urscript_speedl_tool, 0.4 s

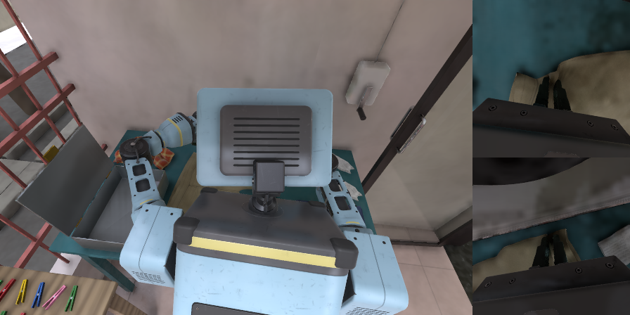R 178 832 850, 3 97 26, 99 1 -13, 10. L -135 834 785, -1 100 0, 99 1 -14, 11. Base. Camera 1569, 1 74 68, 100 -2 0

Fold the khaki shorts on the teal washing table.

speedl(in_tool([-0.001, -0.003, 0.000, 0.00, 0.01, 0.00]), a=5) # right
rq_move(243) # right
speedl(in_tool([0.000, 0.003, 0.000, 0.00, 0.00, 0.00]), a=5) # left
rq_move(239) # left
set_base([0.000, 0.000, 0.000])
